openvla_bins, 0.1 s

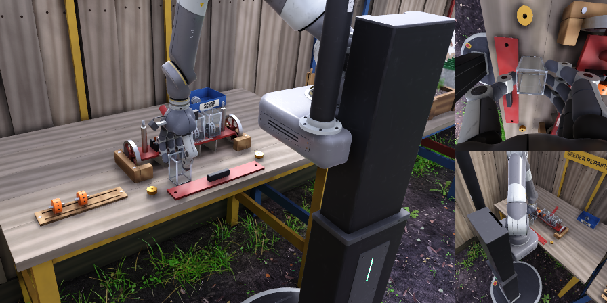R -150 22 1295, -5 88 47, -60 -40 69, 50, tips 0 -38 176, 30 35 178, 0 36 178, -30 35 178. Base. Camera 719, 4 -88 -47

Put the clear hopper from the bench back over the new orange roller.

128 128 128 128 128 128 56 128 132 127 128 126 128 128 126 128 128 126 128 128 128 128
